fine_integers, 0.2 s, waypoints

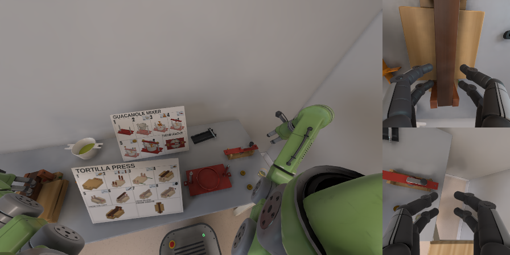R 424 -536 223, 38 -18 -91, 19 -95 26, 29, tips 18 -23 146, 18 23 146, -18 23 146, -18 -24 147. L 447 695 124, 2 10 -99, -11 99 9, 51, tips 19 33 146, 18 -33 147, -18 -33 146, -18 34 146. Base. Camera 111 -16 742, 66 -15 -74, -22 -98 0
42445,-53618,22283,28426,3513,5323,2949,1821,-2266,14635,1842,2282,14645,-1842,2296,14634,-1842,-2359,14654,44734,69521,12422,-1667,31044,1497,5064,1874,3317,14600,1842,-3347,14651,-1842,-3348,14642,-1842,3353,14639,0,0,0

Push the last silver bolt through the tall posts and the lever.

42440,-53625,22277,28423,3514,5319,2953,1820,-2272,14633,1842,2290,14640,-1842,2303,14626,-1842,-2321,14638,45113,68418,14904,-2754,30792,1254,5119,1872,3299,14556,1842,-3367,14590,-1842,-3339,14595,-1842,3366,14591,-1,-6,2
